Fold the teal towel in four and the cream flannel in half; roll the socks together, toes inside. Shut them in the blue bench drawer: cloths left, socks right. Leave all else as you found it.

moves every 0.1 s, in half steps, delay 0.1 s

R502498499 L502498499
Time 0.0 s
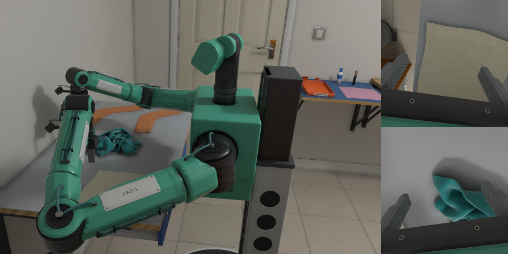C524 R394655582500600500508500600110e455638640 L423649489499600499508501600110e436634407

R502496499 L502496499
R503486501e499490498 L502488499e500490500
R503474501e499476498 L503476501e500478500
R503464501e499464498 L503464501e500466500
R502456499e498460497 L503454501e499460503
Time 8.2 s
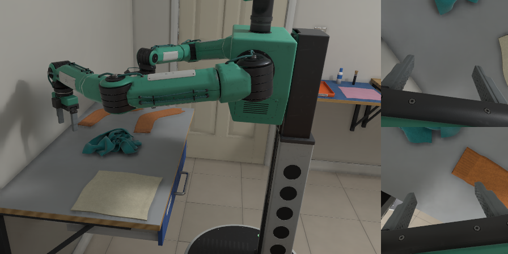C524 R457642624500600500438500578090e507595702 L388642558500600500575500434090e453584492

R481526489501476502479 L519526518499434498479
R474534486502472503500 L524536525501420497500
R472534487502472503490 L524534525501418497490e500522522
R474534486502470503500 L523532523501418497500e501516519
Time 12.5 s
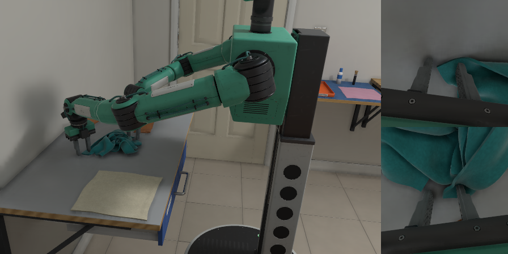C524 R441681616494600502407494536029e499610688 L395679574504600504573494568030e458605509

R492502503 L509504503
R492502503502500499490 L509504503500500500490
R491502504501500502500 L511504505502500499490
R491504504502500503494 L511504505503500498495
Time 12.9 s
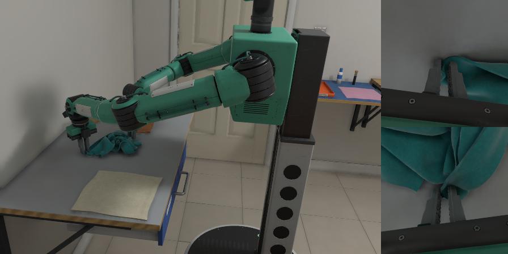C524 R439680617495600502407495536011e498610687 L396679575504600504573494568010e458605508

R491504504502500503494 L512504507502500496495
R492502503502500503500 L511502505502500496500
L508502504
hold
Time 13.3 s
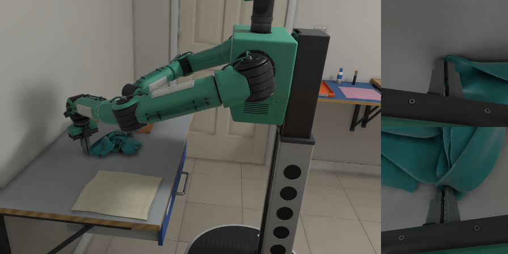C524 R437680617492600503407492536003e498609687 L398679577506600506573492568004e458605508

hold
hold
R507466496500504500500 L504466495500506500500
R511430488500508500500 L506430491501514502500
R517408479500510500500 L507408488501518502500
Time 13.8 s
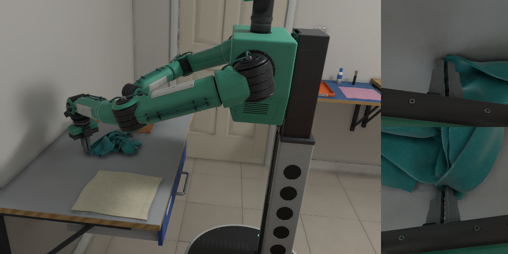C524 R437678617492600503407492537003e498609687 L398677577507600505574491567003e458605507

R523408473500510500500 L510410486501520502500
R527414465499516498500 L509414484501530502500e488454475
R531420457497524499500 L508420480502544503500
R539426447497530499500e475480481 L510424476502556503500
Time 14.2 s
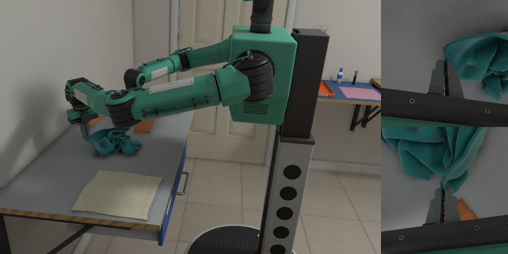C524 R441660612492600503411492545003e495603688 L399659574506600505584492554003e455597499

R545430441498532497500 L514430471502562503500
R547432437498534497500 L516432470501564504500
R549436433496536498500 L518436469501564504500
R546442433497534499500e462476458 L517440472502564503500
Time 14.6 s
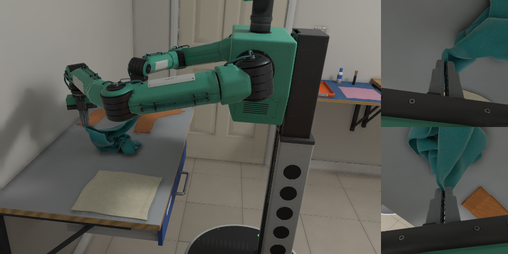C524 R450645600494600502423494564003e490600683 L402644569504600504599495514003e454589491

R546444433499534498500e457462454 L518444473502564503500
R545446431498536497500e456448452 L518444473501564504500
R547448430498536497500e458442451 L520446472499564503500
R545446431498534497500e459430450 L521446474499566503500
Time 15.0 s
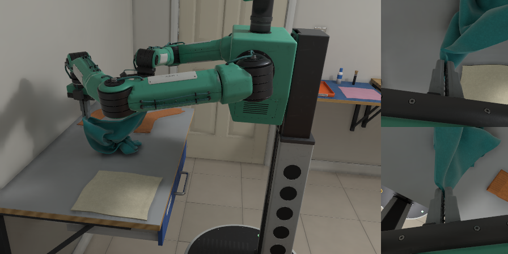C524 R459634586495600502442496581003e482593673 L405632563503600503595498468003e454583483

R545446431498534497500e463440441 L520448477501566502500
R542444431496536498500e468452437 L522444476499564503500
R541444429499536498500e470444434 L523442477499564503500
R540442430499536498500e473440431 L524440479499564503500
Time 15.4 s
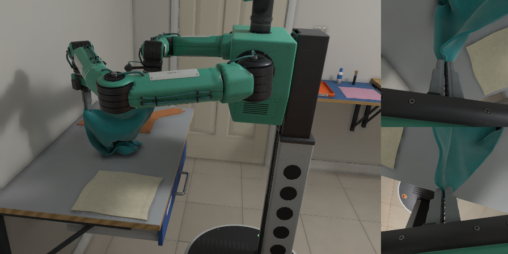C524 R468622571497600501464498593003e473580661 L409621558502600502570500428003e455577477

R541440429499536498500e476450429 L525438480501566502500
R539440433498534497500e483458432 L524440479499564503500e500486493
R536432435496534498500e490426435 L524430482499562503500e507462486
R533428444497528499500e496422445 L523428484498554501500
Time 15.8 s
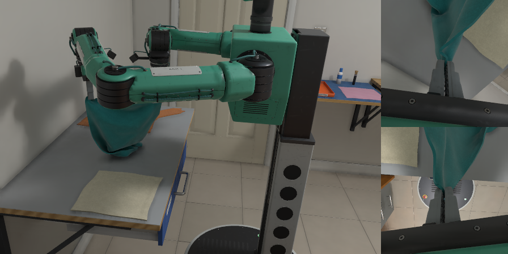C524 R475610556499600501489498599003e468568646 L414609553501600501530501405003e456572473

R528418455499522498500e500432454 L517416486501542502500e507440488
R523414466499516498500 L514412493500530500500e508432494
R515412473499512498500e511430473 L511408495498524501500e510416501
R512412482500510500500e519416485 L509410499498516501500e512418507
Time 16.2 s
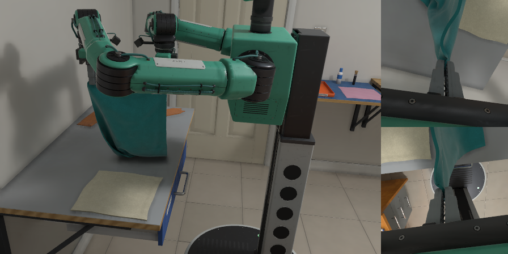C524 R480594546500600501506499600003e468553635 L417593550500600501498501400003e458560469

R509416489500506500500e519428489 L507416500500510500500e514424507
R508424494 L504422499500506500500e512440511
R503432498e516454499 L501430502e512448514
R503458501e514466503 L501458502e505468511
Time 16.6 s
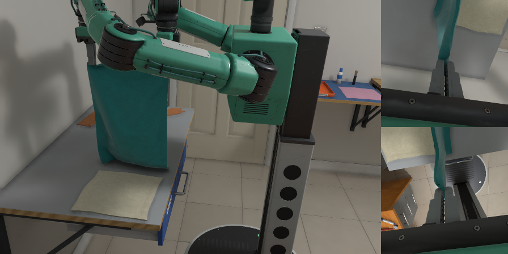C524 R482577542500600501511499599003e472538632 L419575549500600500489500401003e461544470

L501482502
hold
hold
hold
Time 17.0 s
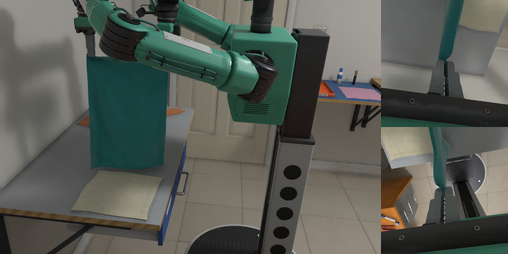C524 R482571542500600501511499599003e474533632 L418570549500600500489500401003e462539471

hold
R505498504 L505498504
R506498506 L506498506
hold
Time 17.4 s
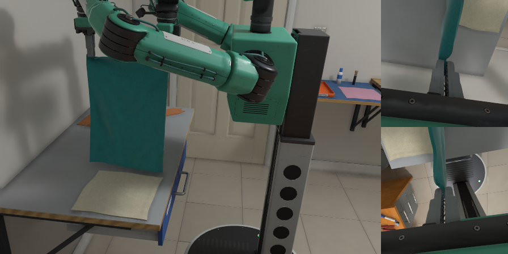C524 R482571542500600501511499599003e474533632 L418570550500600500489500401003e462539471

hold
hold
hold
hold
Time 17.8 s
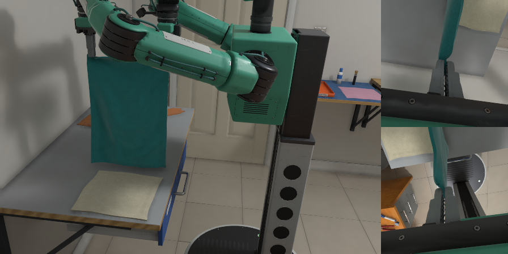C524 R482571543500600500511500599003e474533632 L419570550500600500489500401003e462539471

hold
hold
hold
hold
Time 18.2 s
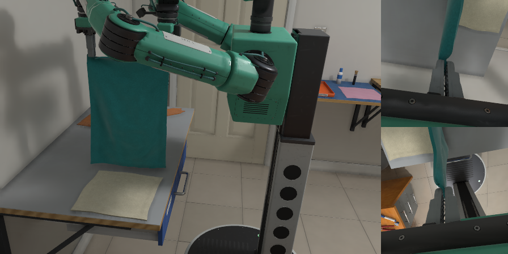C524 R482571543500600501511499599003e474533632 L419570550500600500489500401003e462539471

hold
hold
R506524534503502501500 L507524536504500499500
R511550570507502500500 L511550570507500500500
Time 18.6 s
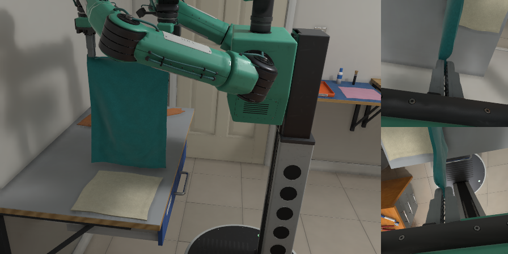C524 R482571543500600501511499599003e474533632 L419570550500600500489500401003e462539471

R510562590509500499500 L511564591507500500500e477532549
R509560593508500497500 L512560593509500499500e480528549
R513558590508500497500 L514558589509500499500
R515554586507500500500 L515554586507500500500
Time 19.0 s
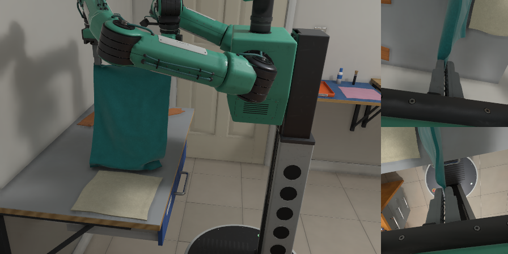C524 R484583559501600506511494599003e473540646 L420582566501600505489505401003e458545480

R513552588506500501500 L514552589506500501500
R513550590504500499500 L514550592506500501500e486528569
R511550591506500498500 L514550592506500501500e490524572
R513550590506500498500 L514550589506500501500e491530573
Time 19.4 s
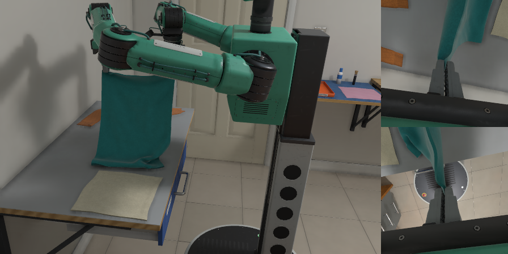C524 R486595577501600509511491599003e477547663 L422593584501600510489510401003e454551493

R512552586506500498500 L514552585506500498500e495534571
R512556583506500501500 L511556582506500498500e497534572
R512564579506500501500 L512564579506500501500e501536569
R509568574504500499500 L511568574506500501500
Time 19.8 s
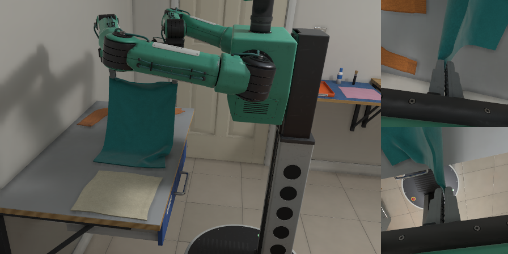C524 R489606596502599513511487598003e484555680 L425605603502599513489513401003e453557508

R509570567504500499500 L511572567
R509574564504500499500e547546560 L511574563506500501500
R509580557504500499500e545542552 L509580557506500501500
R507580546504500499500 L507580546506500501500
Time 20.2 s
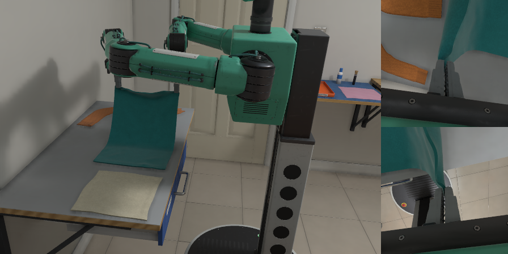C524 R490622611502599516511484598003e494566694 L426621618502599516489516402003e454566521

R505576525507500500500 L506578527507500500500
R503570505509498499500 L503570505509502499500
R498554472510488501500 L497554471509512499500
R495538443510478501500 L495540443510522501500
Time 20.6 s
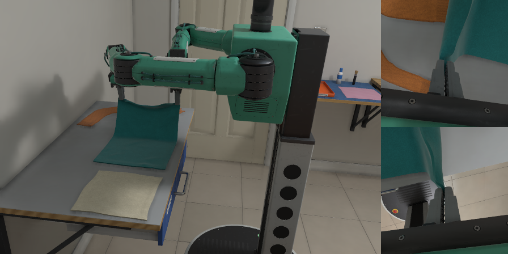C524 R491638618503598520510480597003e497574697 L427637625503598520488520403003e455576526

R494528420510474501500 L493528421512526499500e488526414
R492524409510474501500 L494524408511528498500e491526407
R492528406508474502500 L491526405508526497500e496526411
R493534404507474503500e440520386 L491534405505524497500e500530418
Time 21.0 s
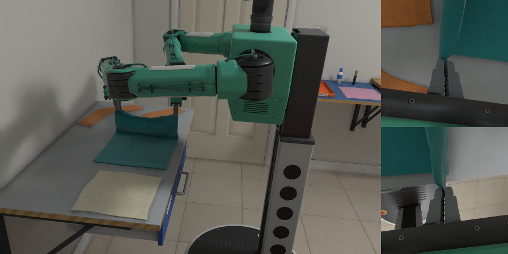C524 R489646604499596527494473596003e483580679 L425644611508596526472527408003e453582510

R492540406504476502500 L494542408505524497500e504532427
R492544409506476501500 L492544409506524498500e510536426
R494546408506476501500 L494546408506524498500e513532429
R494544412504478502500 L492542413505522497500e513528441
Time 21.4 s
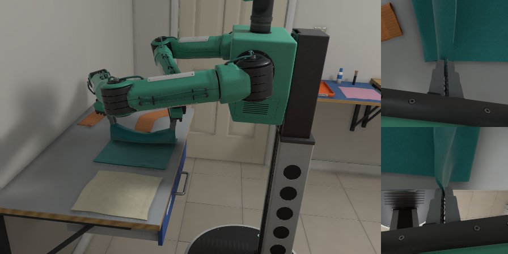C524 R487654584493595531477468592003e472585655 L423653592514595528457531415003e454588492

R496526445501486502500 L496528445503514498500
hold
R501498502 L502498503
hold
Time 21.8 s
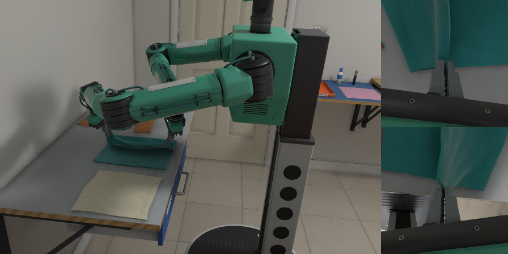C524 R486661572489594533468465588003e469589641 L422659579519594529449535421003e456592483

hold
hold
R502498499 L501498497
R502498499 L501498497
